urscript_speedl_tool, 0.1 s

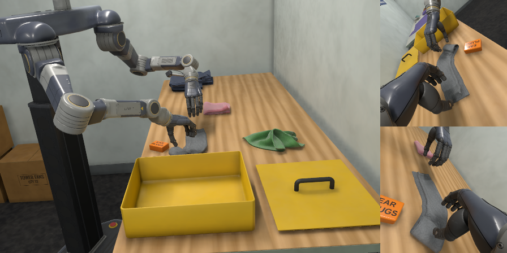R -78 566 1273, 16 98 16, 69 -22 69, 60, tips 15 10 124, 21 84 125, 4 85 125, -13 83 122, -27 84 109. L -39 540 1502, 0 100 -7, -4 7 100, 49, tips 15 -15 124, 21 -79 125, 4 -79 125, -12 -80 122, -28 -82 110. Base. Camera 639, -3 38 93, 100 8 0

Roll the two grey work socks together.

speedl(in_tool([0.006, -0.104, 0.021, -0.12, -0.06, 0.26]), a=5) # right
rq_move(108) # right
set_thumb([0.000, 0.031, 0.000]) # right
set_index([0.000, -0.022, 0.000]) # right
set_middle([0.000, 0.000, 0.000]) # right
set_ring([0.000, -0.024, 0.000]) # right
set_little([0.003, -0.020, 0.000]) # right
speedl(in_tool([0.000, 0.000, 0.000, 0.00, 0.00, 0.00]), a=5) # left
rq_move(124) # left
set_thumb([0.000, 0.000, 0.000]) # left
set_index([0.000, 0.000, 0.000]) # left
set_middle([0.000, 0.000, 0.000]) # left
set_ring([0.000, 0.000, 0.000]) # left
set_little([0.000, 0.000, 0.000]) # left
set_base([0.000, 0.000, 0.00])
